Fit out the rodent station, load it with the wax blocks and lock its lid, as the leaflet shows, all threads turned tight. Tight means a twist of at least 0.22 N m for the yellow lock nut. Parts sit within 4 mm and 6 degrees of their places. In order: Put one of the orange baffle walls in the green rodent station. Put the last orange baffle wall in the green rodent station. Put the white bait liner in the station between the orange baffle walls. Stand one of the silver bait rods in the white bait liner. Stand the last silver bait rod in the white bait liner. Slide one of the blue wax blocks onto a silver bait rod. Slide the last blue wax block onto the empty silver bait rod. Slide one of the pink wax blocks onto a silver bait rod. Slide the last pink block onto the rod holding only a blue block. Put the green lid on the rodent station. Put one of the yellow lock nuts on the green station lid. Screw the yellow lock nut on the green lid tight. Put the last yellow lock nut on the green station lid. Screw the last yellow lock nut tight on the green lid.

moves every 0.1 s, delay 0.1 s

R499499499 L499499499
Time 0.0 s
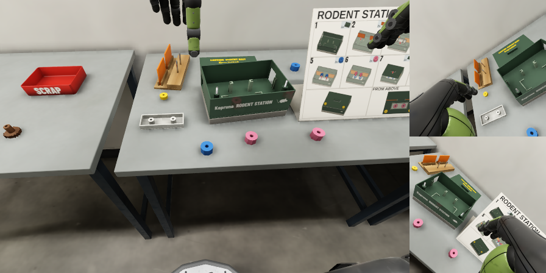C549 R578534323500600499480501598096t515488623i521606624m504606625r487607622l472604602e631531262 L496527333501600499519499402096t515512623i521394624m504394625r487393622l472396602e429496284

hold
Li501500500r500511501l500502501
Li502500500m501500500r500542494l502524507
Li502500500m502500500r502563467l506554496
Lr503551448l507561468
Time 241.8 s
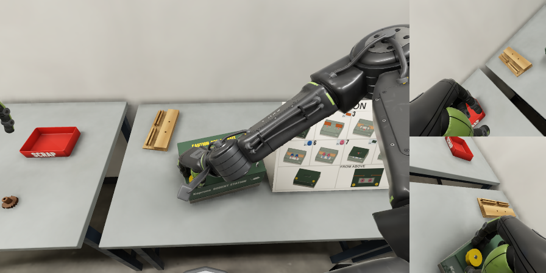C549 R494624320499600499431500573034t515522624i523571625m507572625r490540566l479539559e575535323 L402569316500600500485500401011t515471624i515435626m506456574r490460566l479461559e369541225

Rt507550473i497473490m499475488l501500497
Rt508550469i498477490m499479489r500500497
Rt508550468i497473488m499479490r500500497l501501498
Rt508550468l500500498
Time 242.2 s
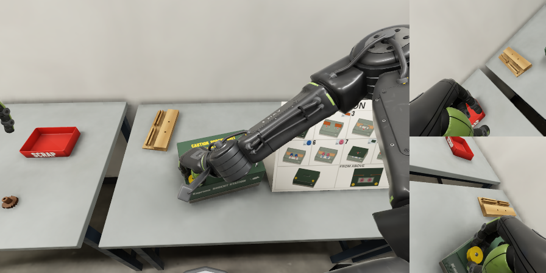C549 R494624320499600499431500573015t515531622i526562623m504560621r490540562l479539556e574535323 L401569316500600500485500401011t515471624i515435626m506456574r490460566l479461559e368541226

R499498503501502500500i494476489r500500497l500500498
R501498503501506500500t509548469i495477489l500500498
R501499502501510500500t509546473i496478491m503483492r500501497l500501498
R502499503501514500500t507542477i499479492m503485493l500501498
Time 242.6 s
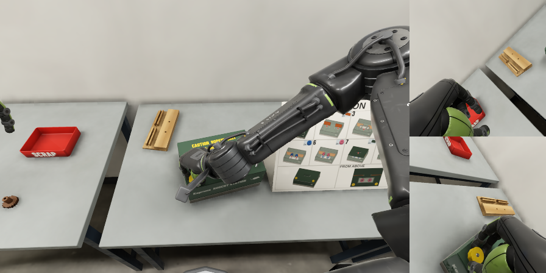C549 R494624319499600499435500576016t515531623i521563624m502560622r490540559l479540554e574536324 L402569316500600500485500401011t515471624i515435626m506456574r490460566l479461559e369541226

R502499502500517500500t506540479i499480492m502486493r500501498l500501498
R500499501500519500500t504536483i496483493m500488494r500501498e483507504
R500499501500523500500t504531486i495486494m501490495l500501499
R501499502501532501500t506528489i496487495m501490496r499501499e473510505
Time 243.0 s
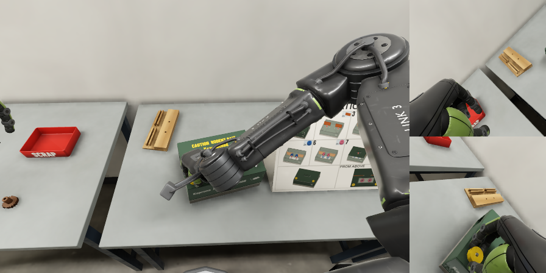C549 R494624319500600499455501589016t512531623i525562624m505562623r490541557l478541551e570539325 L402569316500600500485500401011t515471624i515435626m506456574r490460566l479461559e369541226

R502499502501531501500r499502499
R502499501501518500500t510531488i497486495
Rt511533486i497486494m499488495
Rt513534485i497485494m499487495
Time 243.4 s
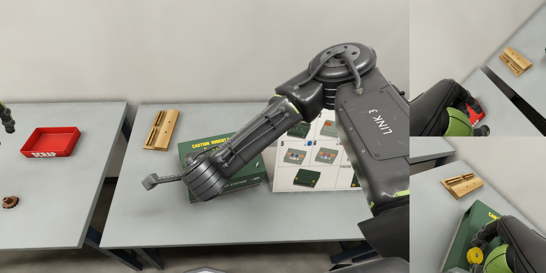C549 R494624320499600500486500599017t509530623i524561624m507563623r490543556l478542551e561543326 L402569316500600500485500401011t515471624i515435626m506456574r490460566l479461559e369541225

R501499501500501500500
Rt514534484i497484494m499487494
hold
R501499501500509500500
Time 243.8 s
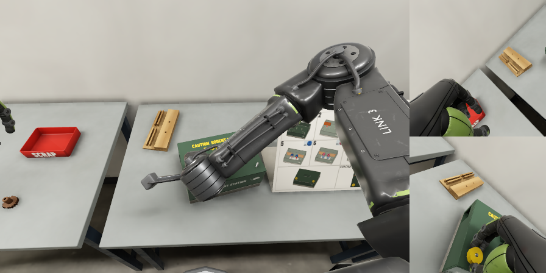C549 R494624320499600500487500599017t510530623i524562624m507563623r490543556l478542551e561543326 L402569316500600500485500401011t515471624i515435626m506456574r490460566l479461559e369541226

R501499501500525500500
R501499500500530500500
R501499500501519500500t514534484i497484493e484508500
hold
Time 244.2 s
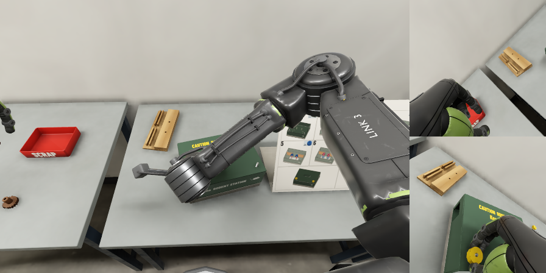C549 R494624320500600500516500599017t510530623i524562624m507563623r490543556l478542551e556547327 L402569316500600500485500401011t515471624i515435626m506456574r490460566l479461559e369541225

Rt516534484
Rt517535483i497483493m498486494
R501499501500509501500t517536483
R501499501500525501500
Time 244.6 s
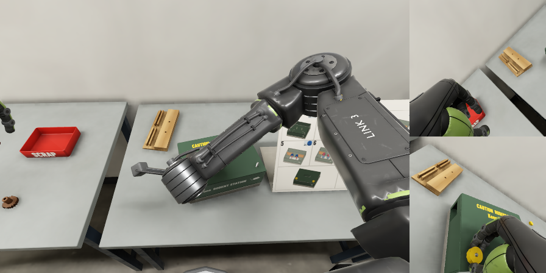C549 R494624320500600500519500598017t511530623i524562624m506562623r490543556l478542551e554547326 L402569316500600500485500401011t515471624i515435626m506456574r490460566l479461559e369541225

R501499500500530500500t517536483e483514499
R500499500500519500500t518535483m500489495
Rt518533484m500493496
Rt519531485m500493497
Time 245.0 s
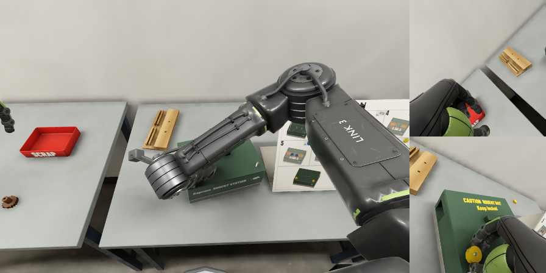C549 R495624320500600500547500588015t510531623i525563624m505559622r490543556l478542551e549551326 L402569316500600500485500401011t515471624i515435626m506456574r490460566l479461559e369541226

Rt519531486m500494497
R500499502501507501500t519530486i495482493
R500499502501518501500
R500499502500521500500
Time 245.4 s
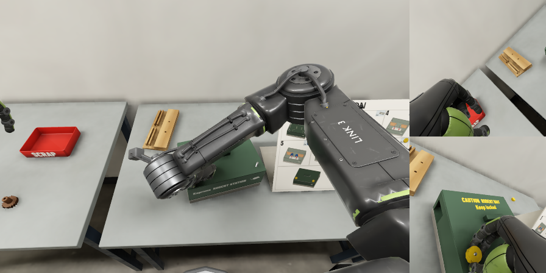C549 R495624320499600500552500585015t511531623i524563624m505560622r490543556l478542551e549552326 L402569316500600500485500401011t515471624i515435626m506456574r490460566l479461559e369541226

R500499502500514500500
Rt519532485
hold
hold
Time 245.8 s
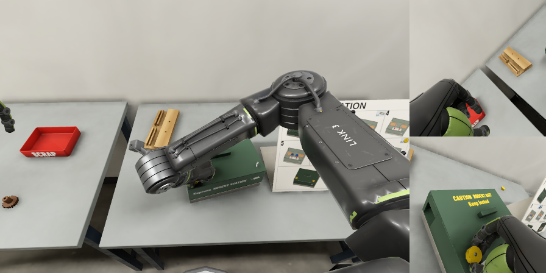C549 R495624320500600500564500577016t510531623i524563625m505560622r490543556l478542551e547555326 L402569316500600500485500401011t515471624i515435626m506456574r490460566l479461559e369541226

Rt512518494i498489496m500496499
Rt501502500i500499500m500499500
Rt500498500i500502500m500502500
Rt501497500i500505500m500504500
Rt503493500i500508500m500509501r500499502l500499501
Rt506493501m501511502r500498504l501498503
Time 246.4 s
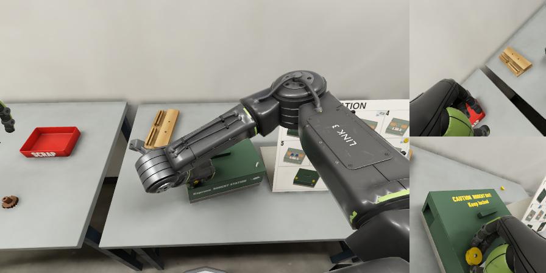C549 R495624320500600500565500576021t508527623i524565625m505562623r490543556l478542551e547555326 L402569316500600500485500401011t515471624i515435626m506456574r490460566l479461559e369541226

Rt508494501i500503501m501506502r501497505l501497504
Rt506497501r500499506l501499505
Rt504499501m501500501
Rt500501500r500500504l501499503
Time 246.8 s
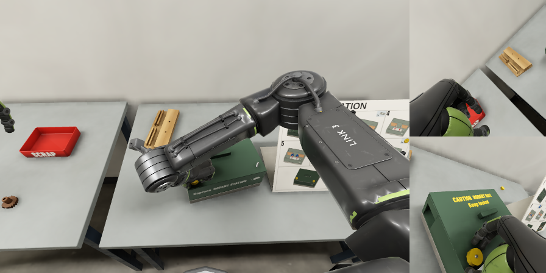C549 R494623320500600500565500576036t515520624i524571625m506571625r490540561l479539555e547555325 L402569316500600500485500401011t515471624i515435626m506456574r490460566l479461559e369541225

R501499499t499502500l500500502
Rt499502500r500500502l500500502
R501497499m500501500
R501493499r500500501e498494500
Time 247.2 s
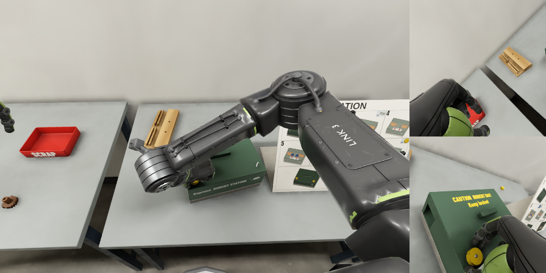C549 R494623320500600500565500576034t515522624i524571626m506571625r490540565l479539559e547555325 L402569316500600500485500401011t515471624i515435626m506456574r490460566l479461559e369541225

R501489499e499488501
R501486499e499486501
R501488499e500488501
hold
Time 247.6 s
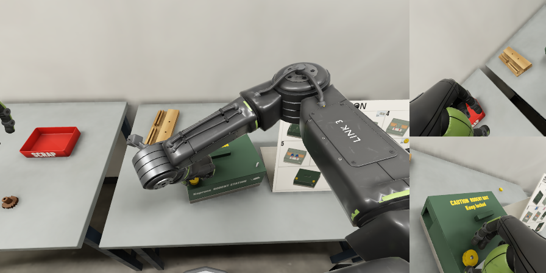C549 R494619320500600500565500576034t515522624i524571626m506572625r490540566l479539559e546551326 L402569316500600500485500401011t515471624i515435626m506456574r490460566l479461559e369541225

R501498499
hold
hold
R508493503t500496500i499504500m500503500e505487501
R515485508e513476501
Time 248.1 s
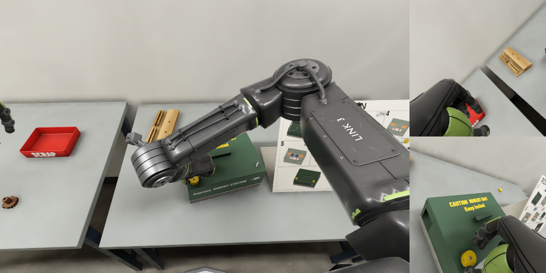C549 R495618320500600500565500576035t515522624i524571626m506572625r490540566l479539559e546549326 L402569316500600500485500401011t515471624i515435626m506456574r490460566l479461559e369541225

R524477514500499501500t500497500i500503500e525465500
R532473517e533461497
R538468518500498500500e541464494
R540468516
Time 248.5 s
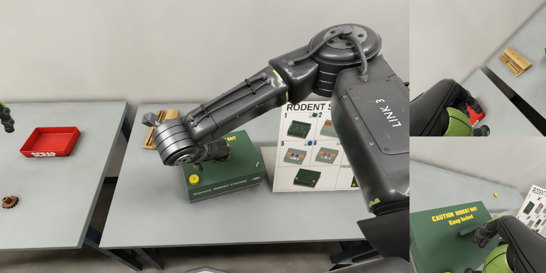C549 R505608327499600500564500577041t515519624i524575626m506575625r490540566l479539559e556536325 L402569316500600500485500401011t515471624i515435626m506456574r490460566l479461559e369541225

R541467513500498500500
R542467511500497500500
R543468511500497500500
R543468510500497499500e549485475
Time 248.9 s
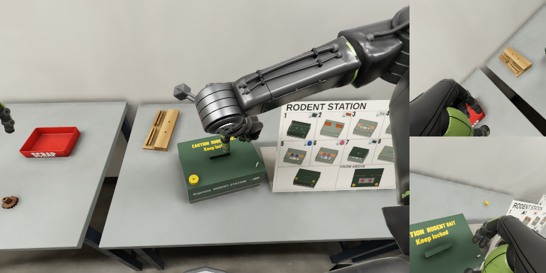C549 R523595333499600500561500579041t515519624i524575626m506575625r490540566l479539559e578526320 L402569316500600500485500401011t515471624i515435626m506456574r490460566l479461559e369541225

R543469510500497499500
R543469511
R543471512500498500500
R544472514500497500500
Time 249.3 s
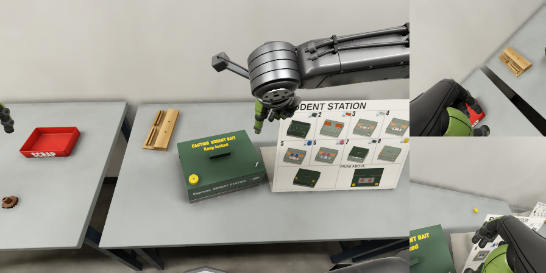C549 R540582338500600500558500581041t515519624i524575626m506575625r490540566l479539559e599522308 L402569316500600500485500401011t515471624i515435626m506456574r490460566l479461559e369541225

R544474517
R542477518500498500500e527507473
R534483516e519504479
R525488513
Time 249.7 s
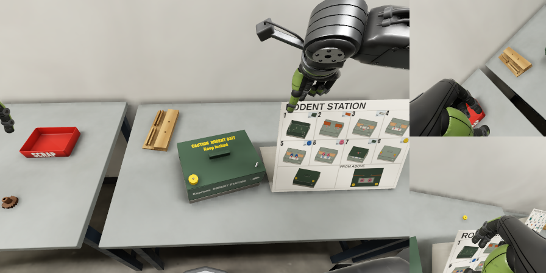C549 R558571346499600500556501583041t515519624i524575626m506575625r490540566l479539559e614525295 L401569316500600500485500401011t515471624i515435626m506456574r490460566l479461559e368541225

R513493507500500499500
hold
hold
hold
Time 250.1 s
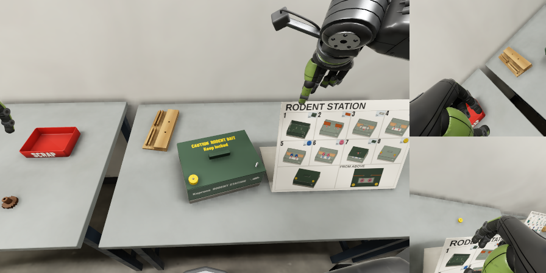C549 R563569349500600499555500583041t515519624i524575626m506575625r490540566l479539559e617526292 L401569316500600500485500401011t515471624i515435626m506456574r490460566l479461559e368541225

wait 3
R500499498
hold
hold
R500499499
hold
B499498502
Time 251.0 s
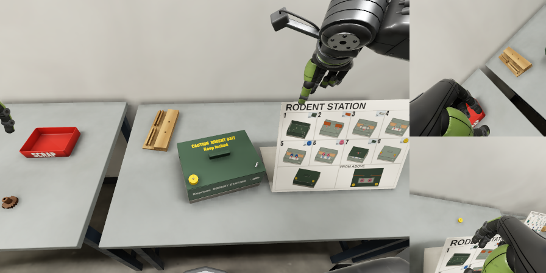C549 R563569349500600500555500583041t515519624i524575626m506575625r490540566l479539559e617526292 L402569316500600500485500401011t515471624i515435626m506456574r490460566l479461559e368541225

B497492507
B494483516
B491474526
B488465534
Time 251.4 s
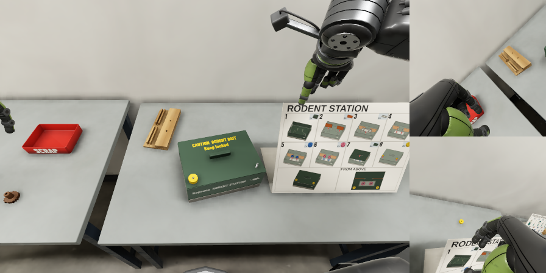C549 R563569348501600500555500583041t515519624i524575626m506575625r490540566l479539559e618526290 L402570316501600500485500401011t515471624i515435626m506456574r490460566l479461559e369541226

B485457541
B483451548
B481445554
B480441558
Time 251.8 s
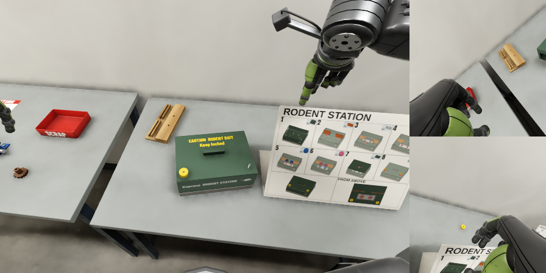C549 R563569349500600500556500583041t515519624i524575626m506575625r490540566l479539559e616526290 L402569316500600500485500401011t515471624i515435626m506456574r490460566l479461559e366541229

B479437561
B479435564
B479434565
B479434565
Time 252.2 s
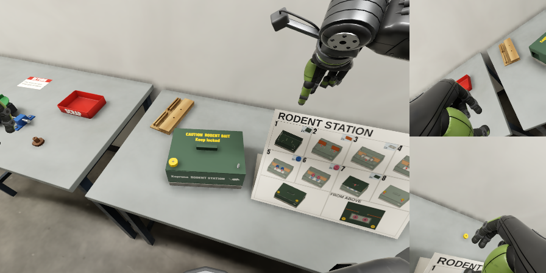C549 R563569349500600500556500583041t515519624i524575626m506575625r490540566l479539559e615526290 L402569316500600500485500401011t515471624i515435626m506456574r490460566l479461559e365541230

B479436563
B480439560
B482443555
B483448550
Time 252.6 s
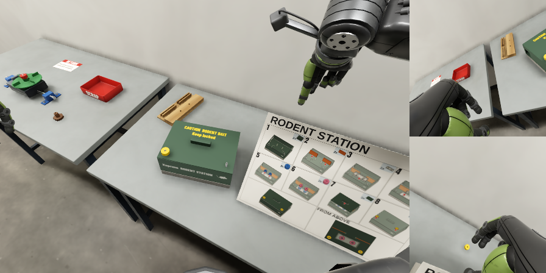C549 R562569349500600500555500583041t515519624i524575626m506575625r490540566l479539559e615526291 L401569316500600500485500401011t515471624i515435626m506456574r490460566l479461559e365541229

B485455544
B487463537
B489470529
B492479521
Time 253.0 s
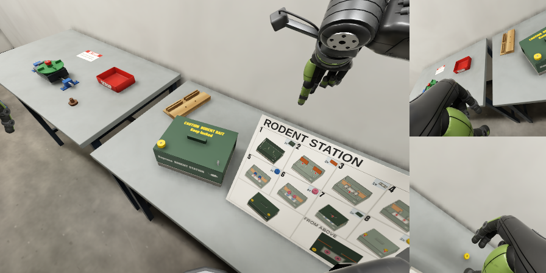C549 R562569349500600500556500583041t515519624i524575626m506575625r490540566l479539559e615526291 L401569316500600500485500401011t515471624i515435626m506456574r490460566l479461559e366541227

B495488512
hold
hold
hold
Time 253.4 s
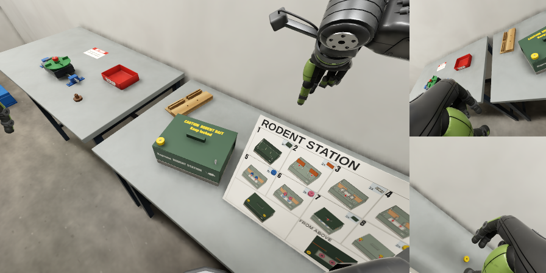C549 R562569349500600500555500583041t515519624i524575626m506575625r490540566l479539559e616526292 L401569316500600500485500401011t515471624i515435626m506456574r490460566l479461559e368541225

hold
hold
hold
hold
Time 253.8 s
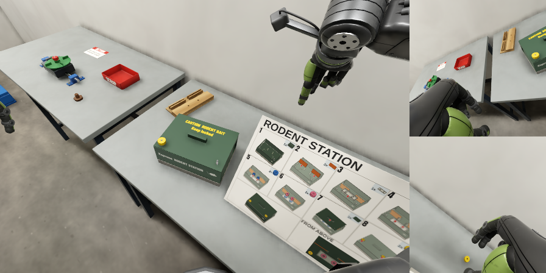C549 R563569348500600500556500583041t515519624i524575626m506575625r490540566l479539559e617526292 L402569316500600500485500401011t515471624i515435626m506456574r490460566l479461559e369541225

hold
hold
R507507502
R517516505500499500500
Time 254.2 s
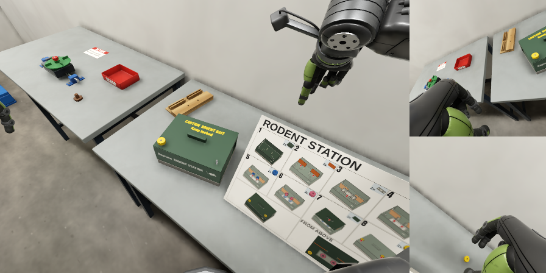C549 R563569349500600500555500583041t515519624i524575626m506575625r490540566l479539559e617526292 L402569316500600500485500401011t515471624i515435626m506456574r490460566l479461559e368541225

R527527509500494500500
R533536512500489500500
R536542513500485500500
R536544513501482500500
